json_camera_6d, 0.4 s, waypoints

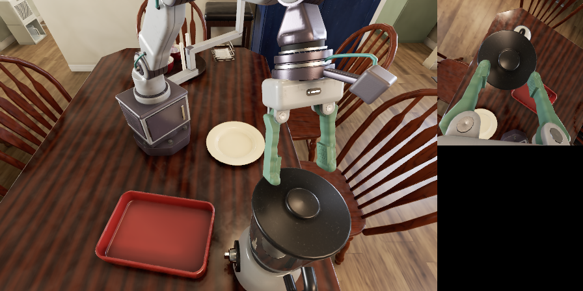R 114 28 303, 11 93 35, -97 19 -18, 70. Camera 676, 0 -65 -76
{"arm": {"position": [0.114, 0.028, 0.303], "rotation": [0.235, 0.322, -0.917, -0.965, 0.188, -0.181], "gripper": 0.070}}

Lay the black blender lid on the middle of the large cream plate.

{"arm": {"position": [0.122, 0.080, 0.316], "rotation": [0.239, 0.314, -0.919, -0.963, 0.197, -0.184], "gripper": 0.070}}
